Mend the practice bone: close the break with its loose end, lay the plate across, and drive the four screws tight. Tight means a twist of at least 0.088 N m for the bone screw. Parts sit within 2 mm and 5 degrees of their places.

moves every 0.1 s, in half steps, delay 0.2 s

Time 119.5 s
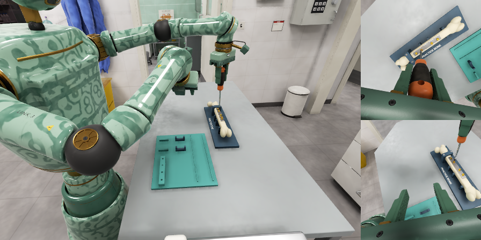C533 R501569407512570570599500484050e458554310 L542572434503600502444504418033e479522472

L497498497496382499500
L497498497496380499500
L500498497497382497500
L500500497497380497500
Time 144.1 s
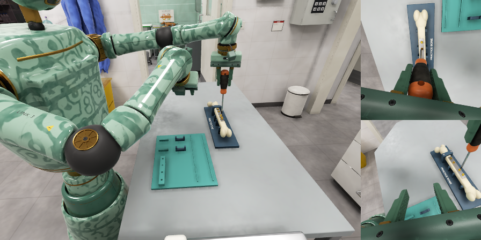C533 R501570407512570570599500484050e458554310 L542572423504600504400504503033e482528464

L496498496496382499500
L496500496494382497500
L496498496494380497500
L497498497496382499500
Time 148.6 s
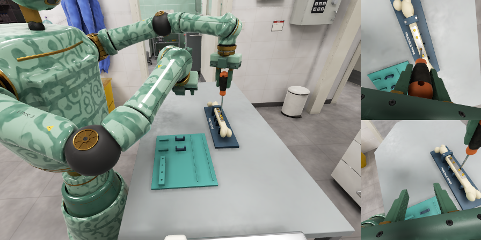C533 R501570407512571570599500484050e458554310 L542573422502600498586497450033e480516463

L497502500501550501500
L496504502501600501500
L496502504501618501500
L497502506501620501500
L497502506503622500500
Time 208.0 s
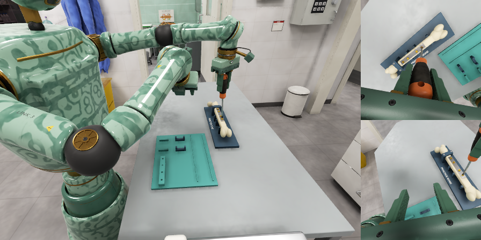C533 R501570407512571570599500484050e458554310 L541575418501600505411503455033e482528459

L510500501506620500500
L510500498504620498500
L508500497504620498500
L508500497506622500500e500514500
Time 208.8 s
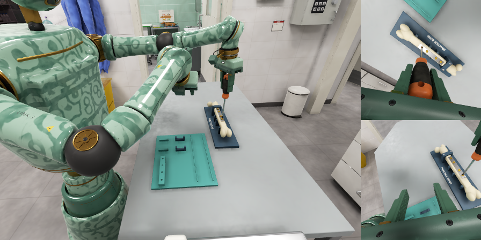C533 R501570407512570570599500484050e458554310 L544575417506600502475499597033e483536457

L498498493504620498500
L498498493504612498500
L500490497504566498500
L501484501503510497500
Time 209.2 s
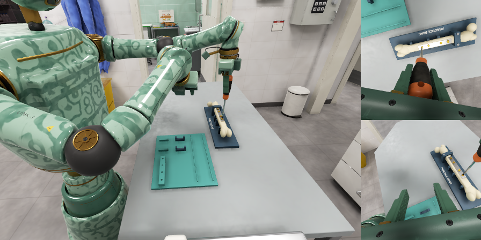C533 R501569407512570570599500484050e458554310 L544575415506600498558498581033e483540456

L502486504500448497500
L500494506497404497500
L500498508496384496500
L499498510494382497500
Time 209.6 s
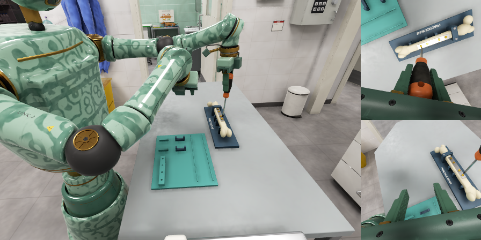C533 R501569407512571570599500484050e458554310 L545573416507600500533497594033e483538456

L496498510496380499500
L495498509496380499500
L492498506496380499500
L492498506496382499500
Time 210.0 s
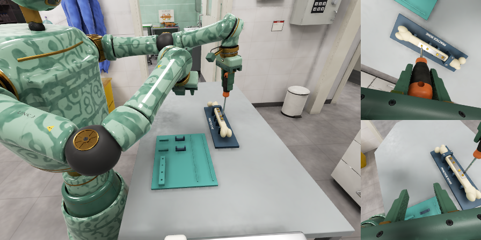C533 R501570407512570570599500484050e458554310 L544573418507600504448500585033e483534458

L490498505496382499500
L490498502496380499500e496474504
L489498500496380499500e496472504
L489498498496382499500
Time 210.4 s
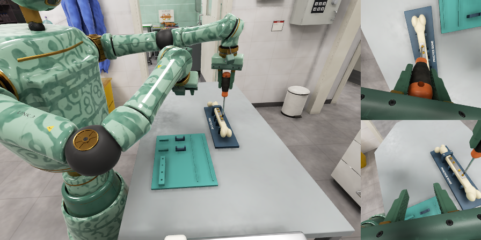C533 R501570407512571570599500484050e458554310 L543573419504600506401503514033e483530459

L487498496496380499500
L489500495496380499500
L493500493496380499500
L494498492497380497500
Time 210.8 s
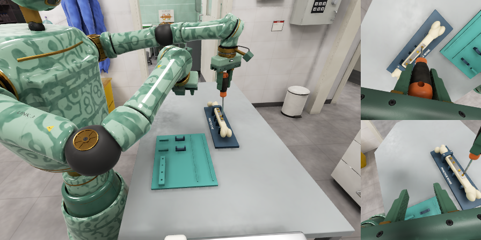C533 R501570407512570570599500484050e458554310 L541573418501600504426503433033e482525459

L495498490497382497500
L498498490496380499500
L500498492496382499500
L503498491496382499500
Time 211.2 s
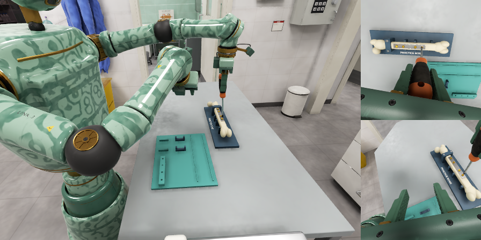C533 R501570407512570570599500484050e458554310 L540573416499600501506501400033e482522459

L503500491496380499500e493478499
L503502494497388497500e494474497
L503506497499432499500
L500510500500486500500
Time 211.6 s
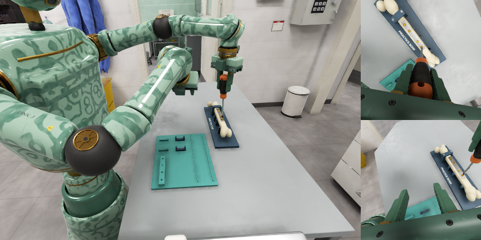C533 R501570407512570570599500484050e458554310 L541574414501600498580498440033e481517458

L496506502500546500500
L495502506503584500500
L496502504503566500500
hold
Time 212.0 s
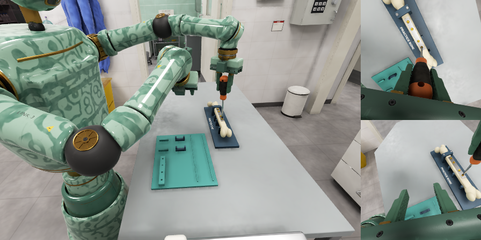C533 R501569407512571570599500484050e458554310 L540575415501600499565499424033e481519458

hold
hold
L499502504501552501500
L497502509504600501500
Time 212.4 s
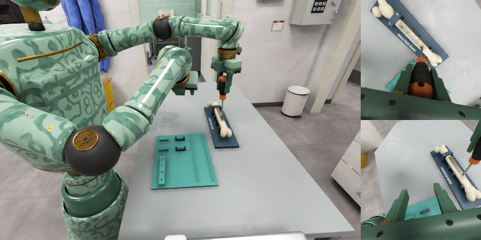C533 R501569407512570570599500484050e458554310 L540575415500600499556499417033e481520458

L496502510504620501500
L500502511504624501500
L503502511504622501500
L505502510504622501500e503518503
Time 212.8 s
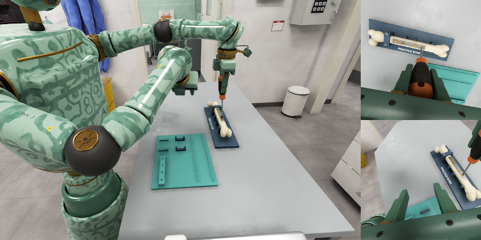C533 R501569407512571570599500484050e458554310 L540575417499600503479502402033e482524459

L506500508504622501500e501514501
L509500508504624501500e501518501
L510500507504622501500e501520501
L510500504504620501500e500520500
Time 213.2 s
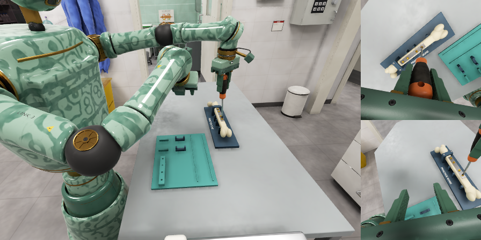C533 R501569407512570570599500484050e458554310 L541575418501600505411503455033e482528459

L510500501506622500500
L510500498506622500500
L508500497506622500500
L510500495506620500500
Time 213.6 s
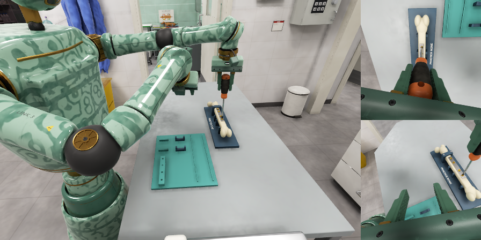C533 R501569407512570570599500484050e458554310 L543575418505600505409502542033e483532459

L508500494504620501500
L505500494504620501500
L503500491504622498500
L501498493504622498500
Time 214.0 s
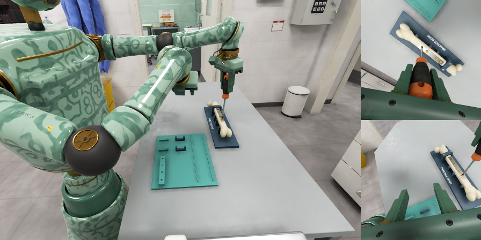C533 R501570407512570570599500484050e458554310 L544575417507600502475499597033e483536457

L498498493506620500500e499512499
L498498493506610500500
L498490496504566498500
L501484501503514497500
